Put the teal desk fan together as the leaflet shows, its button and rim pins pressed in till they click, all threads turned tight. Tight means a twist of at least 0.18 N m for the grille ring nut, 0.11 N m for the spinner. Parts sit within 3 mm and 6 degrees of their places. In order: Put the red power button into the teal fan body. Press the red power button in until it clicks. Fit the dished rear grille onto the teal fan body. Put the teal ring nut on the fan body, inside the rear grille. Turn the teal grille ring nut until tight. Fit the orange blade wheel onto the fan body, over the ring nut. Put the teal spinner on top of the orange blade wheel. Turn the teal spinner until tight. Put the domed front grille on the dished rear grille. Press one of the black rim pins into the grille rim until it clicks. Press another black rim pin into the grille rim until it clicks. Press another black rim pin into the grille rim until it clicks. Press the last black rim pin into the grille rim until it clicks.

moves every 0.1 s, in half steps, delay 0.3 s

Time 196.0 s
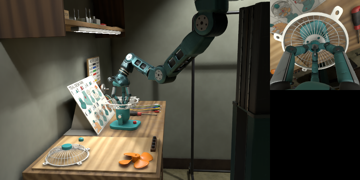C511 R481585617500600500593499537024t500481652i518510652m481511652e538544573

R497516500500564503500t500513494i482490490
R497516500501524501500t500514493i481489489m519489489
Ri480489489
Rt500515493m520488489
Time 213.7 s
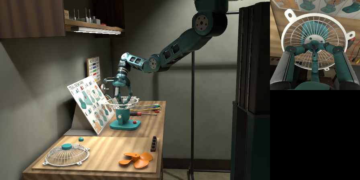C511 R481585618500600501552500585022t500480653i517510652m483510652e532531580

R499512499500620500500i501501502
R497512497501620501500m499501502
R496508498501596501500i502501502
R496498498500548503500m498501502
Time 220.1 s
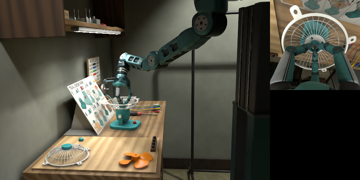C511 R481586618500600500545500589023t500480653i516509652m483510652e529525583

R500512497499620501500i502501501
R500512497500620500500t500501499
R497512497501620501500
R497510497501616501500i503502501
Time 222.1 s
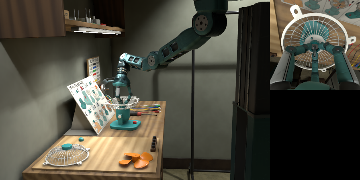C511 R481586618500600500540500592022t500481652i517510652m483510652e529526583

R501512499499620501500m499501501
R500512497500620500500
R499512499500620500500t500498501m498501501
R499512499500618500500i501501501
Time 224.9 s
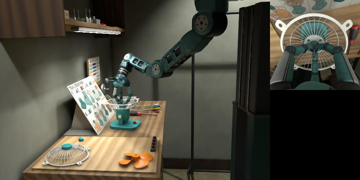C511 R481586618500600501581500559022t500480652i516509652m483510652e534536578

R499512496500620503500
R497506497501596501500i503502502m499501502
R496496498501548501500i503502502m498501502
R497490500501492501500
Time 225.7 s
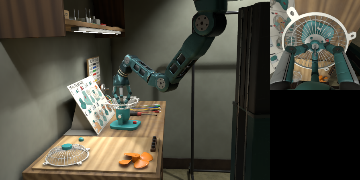C511 R481585617501600500590499457025t500480652i519511653m482510653e539550564

R499500501500384503500
R497500503500386503500
R499498501500388500500
R499502499500406500500
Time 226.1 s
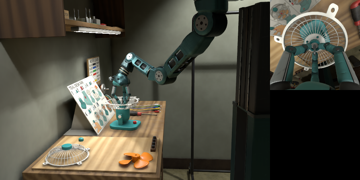C511 R481585617501600500592499540024t500480652i518510652m483510652e537543573

R499512499499452501500
R500518500500504500500
R501514501501558499500
R501512499500596500500
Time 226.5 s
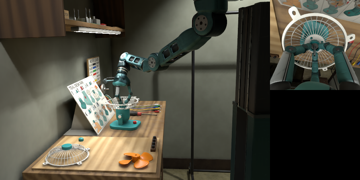C511 R481585617500600500541500591024t500480652i518510652m483510652e530527582

R500510497499614501500t500501500
R500510497500618500500m498501502
R499510499500620500500
R499510499500620500500
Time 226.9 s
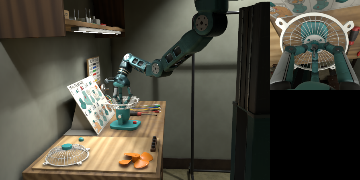C511 R481586618500600500579500562023t500479652i517510652m484509651e534535579

R499510499501620501500t500501500m498501502
R497508497501604501500
R496498498501558501500m497502502
R497490500501504501500t500501500m497502503
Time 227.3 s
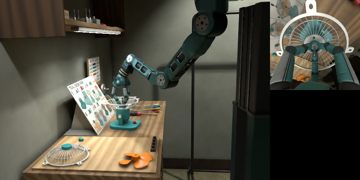C511 R481586618501600499599499489022t500480652i517510652m484509651e539548569

R497490500501446501500
R500494500501404501500m501500499
R501498501500388500500t500499500
R501500501500386500500
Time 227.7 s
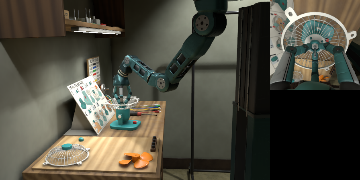C511 R481585617501600499589499454024t500481652i518510652m481511654e539550564

R499500501499384501500
R497500503499384501500
R499498501500388503500
R500500500499402501500
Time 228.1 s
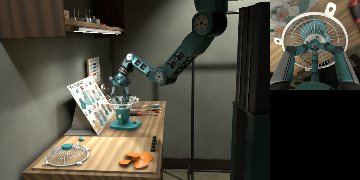C511 R481585617501600500594499535024t500480653i518510652m483510652e538544572

R501510499500442500500
R501518499500492500500
R500516500500546500500
R500512500500586500500
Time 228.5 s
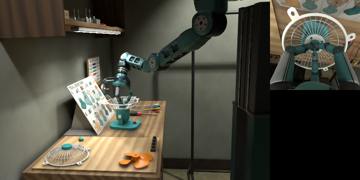C511 R481585618500600500543500590024t500480653i518510652m483510652e530528582

R500512497500608500500m500500501
R500512497500616500500t500501500
R500512497500620500500i501501501
R499512499499620501500
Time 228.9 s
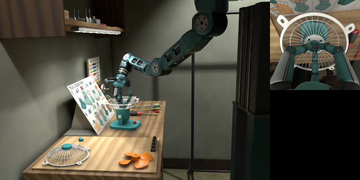C511 R481586618500600500574500567023t500479653i516510652m483510652e533534579

R497512497499620501500i501501502
R497512497501614501500m499501502
R496510498501574501500i502501502
R496510498501530501500
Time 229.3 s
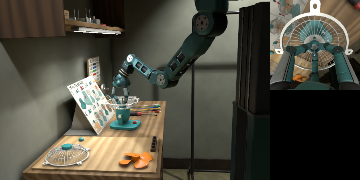C511 R481586618501600500600499496022t500480653i516509652m484509652e539547569

Rm498501501
R496512501
R496510501m497502501
R497502500i503502501
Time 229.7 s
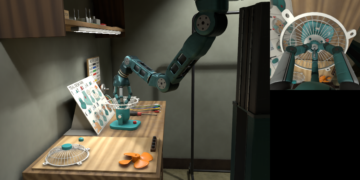C511 R481586617500600500583500445021t500480653i516509652m484509652e539551564

R497494500500494500500
R497492500500456500500
R500492500499414501500i501500500m499500500
R503496500499390501500i499499500m501499500
R501498501500384503500i498499499m501499499
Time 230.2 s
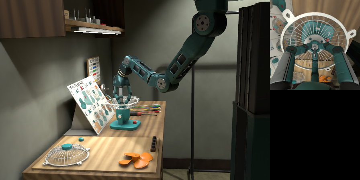C511 R481586617501600500584499446024t500480653i518510653m482510653e539551564

R497500503500384503500
R497500503500384500500
R499500501500386500500
R500500500499392501500
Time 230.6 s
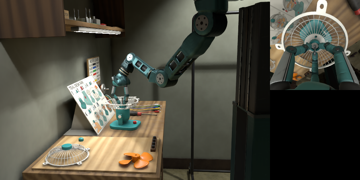C511 R481585617501600500598499518024t500480653i518510653m482510653e538545571

R499506499499428501500
R500516497500476500500
R501516499500532500500
R500512500500578500500
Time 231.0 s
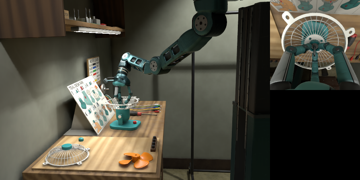C511 R481585618500600500551500586023t500480653i517510652m483510652e531529581

R501512499499604499500
R501512499499614499500
R501512499500618500500m499500502
R500512497500620500500i502501502
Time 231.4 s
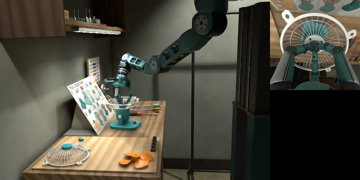C511 R481586618500600501563500578022t500480653i516509652m483510652e533533580

R500512497500618500500
R497512497501618501500
R497504497501588501500i503502501
R497494497500538503500i503502502m497502502
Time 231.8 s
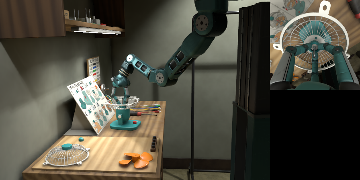C511 R481586618501600500600499502021t500480653i516509652m484509652e539546570

R499492499501480501500i503502502
R500494500500426500500i501500500m498501500
R501496501500396500500i499499499m500500499
R500496503499386501500
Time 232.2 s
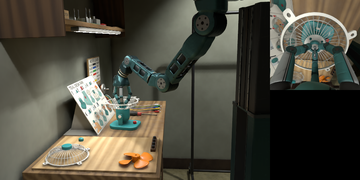C511 R481586617500600499584499446023t500480653i518510653m484509653e539551564

R499498501499384501500
R499500501500384503500
R499500501500386503500
R499498501500390500500
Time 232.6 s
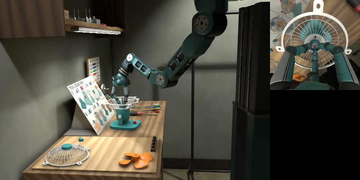C511 R481585617501600500599499512024t500480653i518510653m482510653e538546571

R499504499500416500500
R500514497500460500500
R500518500500514500500
R500514500500566500500
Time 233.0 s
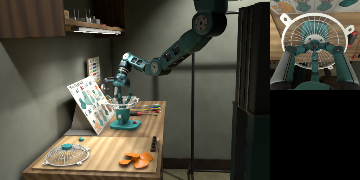C511 R481585618500600500555500583024t500480653i518510653m483510653e532530581

R501514499499598499500
R503512497499612499500
R500512497500618500500
R500512497500618500500
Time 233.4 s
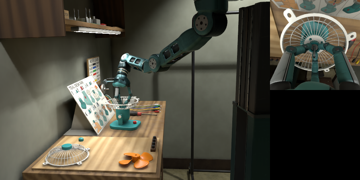C511 R480586618500600501559499581022t500480653i516509652m483510652e532531580

R502512496499620501500
R502512496500620503500i503502502m498501502
R500508497501600501500m497502502
R497498497500554500500i504502502
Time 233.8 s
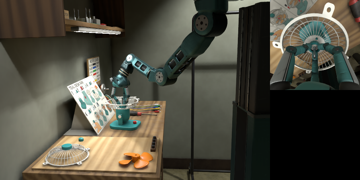C511 R481586618501600500600499510020t500481653i515509651m484509651e538546571

R497492497500498500500i504503502m496503502
R500492500500440500500
R501494501500402500500i499500500m499500500
R501498501500388503500m501499499
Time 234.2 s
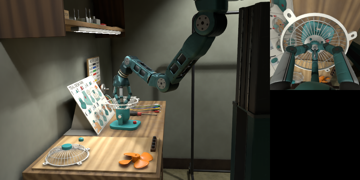C511 R481586618501600500584499446021t500481653i516510652m484509652e539551564

R501500501500386503500
R499500501500384500500
R496498501500384500500
R499498501499388501500
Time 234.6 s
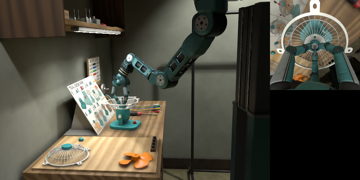C511 R481585617501600500600499494025t500481653i518511653m482511653e539547570

R500502500499404501500
R500512500499446501500
R500518500500498500500
R501514499501552499500
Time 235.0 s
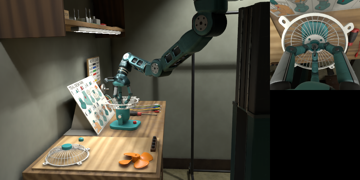C511 R481585618500600500560500580023t500481653i517510653m483510652e532532580

R501514499500590497500t500499500
R501514499499608499500
R501514499500616500500
R501514499500620500500t500498501i502501501
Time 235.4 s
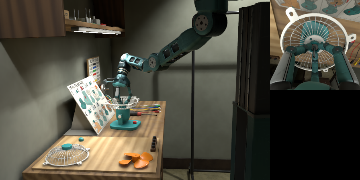C511 R481586618500600501554500584021t500481652i516509652m483510652e531530581

R500514497500622500500t500497501i503502501m499501501
R500514497500620500500
R499514499500610500500t500497502
R496512498501570501500i504502502m498501502
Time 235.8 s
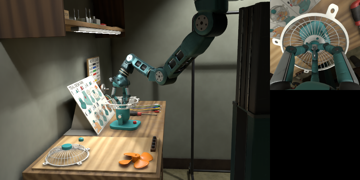C511 R481586618500600500599500516020t500482652i515509652m484509652e538545571

hold
R499512499500506500500t500501500m497502502
Rt500501499
R499510499t500501499i504502502m496502502
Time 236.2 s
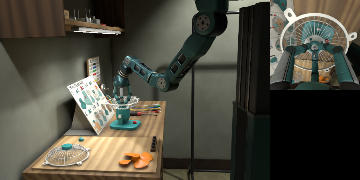C511 R481586618500600500584500446022t500479653i516509652m484509651e539551564

R500502497
R500492497499492501500m495503503
R499492499499452501500i503502502
R500494500500410500500i499500500m499501501
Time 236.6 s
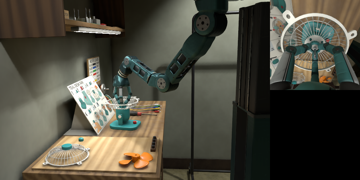C511 R481586618501600500583500445021t500480653i516509652m485509652e538551564

R501498501500390500500i498499499m502499499
R501500501500384503500i497498499
R499500501500384503500i498499499m502499498
R499498501499384501500
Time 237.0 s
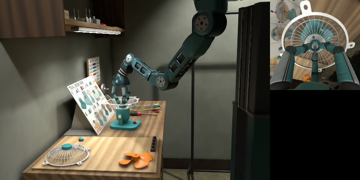C511 R481585617501600500599499487027t500480652i520511654m480511654e539549567

R499498501500386500500
R499500501500394500500
R499508499499432501500
R500516497499482501500
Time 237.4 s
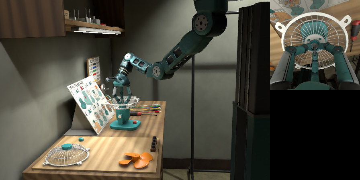C511 R481585618500600500573500568023t500480652i517510653m483510652e535538577

R501518499500538500500
R501514499500580497500
R501512499499604499500
R501512499500616500500
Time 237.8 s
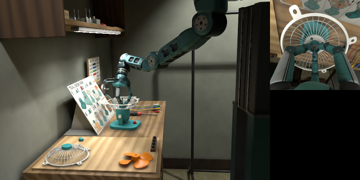C511 R480586618500600500544500590023t500480652i516509652m483510652e530526582

R501512499500618500500i503502502m499501502
R502512496499618501500t500501500m498501502
R502512496499620501500
R500512494500618500500i504502502m496502502
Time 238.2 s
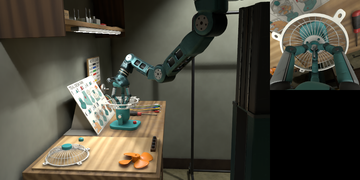C511 R481587618501600501594499533020t500480652i515509651m484509651e537541575

R499504496500582500500i505503503m496502503
R499494496m495503502
R500492497500474500500t500499500m495503502
R500494500500422500500
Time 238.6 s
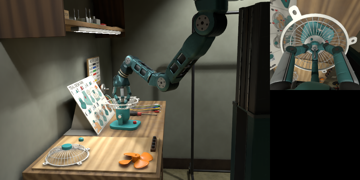C511 R481587618501600500588500452019t500481652i515509651m485509652e539550565

R501496501499394501500i499499499m501499499
R501498501499386501500i498499499
R499500501500384503500i498499499m502499499
R497500503500384503500
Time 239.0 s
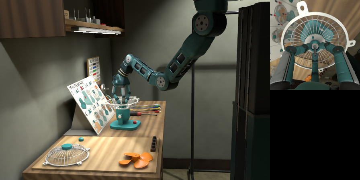C511 R481585617501600500598499481027t500480652i520511654m480511654e539549566

R499500501500386500500
R499498501500388500500
R499506499499420501500
R500516497499466501500
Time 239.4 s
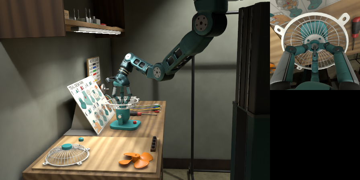C511 R481585618500600500577500564024t500480652i518510653m482510653e536539576

R501518499500520500500
R501514499501570499500
R501514499499600499500
R501514499497612500500
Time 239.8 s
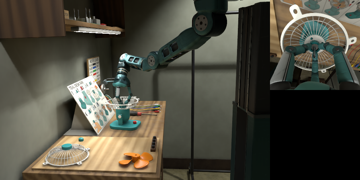C511 R481586618500600500542500591023t500480652i517510652m483510652e529525583

R501514499499618499500
R502514496500620500500i503502502m498501502
R500512494500620500500i504502502m497502502
R500512494499620501500
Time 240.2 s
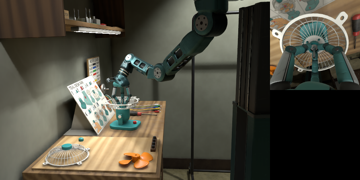C511 R481587618501600500592499539020t500480652i515509651m485509651e536540576

R502508496500596503500i505503502m496503502
R502498496501548501500i506503503m495503502
R499492496500492500500
R499494499500436500500i504502502m495503502
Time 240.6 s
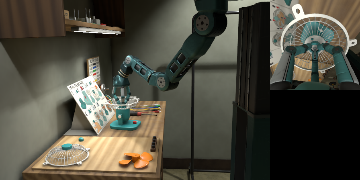C511 R481587618500600500590500456019t500480652i514508651m485509652e539550566

R501496501500400500500i499500500m501500500
R501498501499388501500i498499499m502499499
R500498503499384501500
R499500501499384501500i498499499
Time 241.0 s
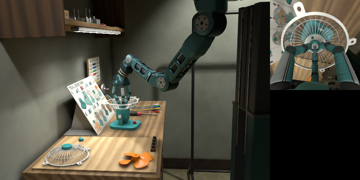C511 R481586617501600500597499475027t500480652i520512654m480511654e539550566

R497500500499386501500
R499500501501388501500
R499502501500406503500
R499512499499452501500
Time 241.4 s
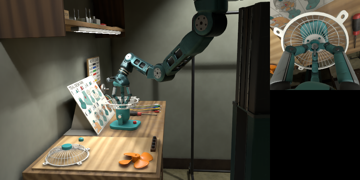C511 R481586617501600500581499558024t500480652i518510653m482510653e536540575

R501516499500504500500
R501514499501556499500
R500514500499592499500t500501500
R499514499500610500500
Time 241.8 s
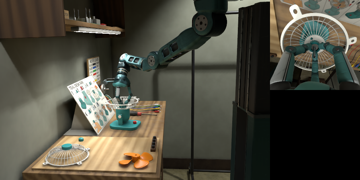C511 R481586618500600500541500591024t500480652i518510653m483510652e530526583

R500512497500618500500m498501502
R500512497500620500500t500501500m497502502
R500512497500620500500m497502503
R500512497500620500500m496502503
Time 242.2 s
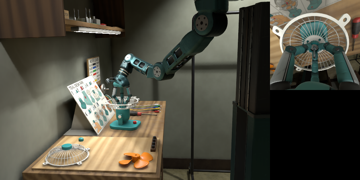C511 R481587618500600500584499555022t500480652i517510653m485509651e535539576

R500512497501608501500m495503503
R499512496501566501500t500499501
Rm494504503
Rm493504503
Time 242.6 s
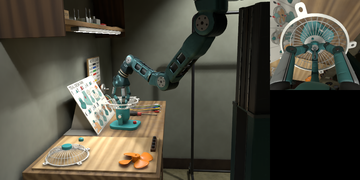C511 R481587618501600500592499461020t500481652i517510652m486508652e539549566

Rt500498501
R499510496t500495501i502501500m490506503
R499504496t500488500i507504500m483510502
R499498496499498501500t500483500i512507500m478513502
R500496494499482501500t500490500i509505500m477513502
